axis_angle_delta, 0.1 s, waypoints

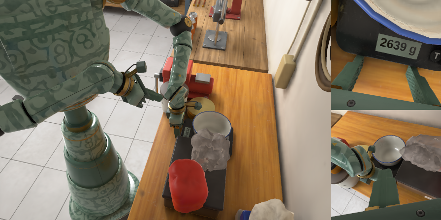R 361 217 319, 14 77 -62, 99 -16 1, 0. L 307 354 20, 8 9 -99, 71 -70 0, 68. Camera 881 -85 878, -59 37 -72, 53 85 1

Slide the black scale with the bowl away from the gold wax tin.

right position: 0.0 0.0 0.0; rotation: 0.82 -0.08 -0.56 0.3
left position: 3.2 3.7 0.1; rotation: 0.55 -0.71 -0.45 0.8; gripper: 6.8
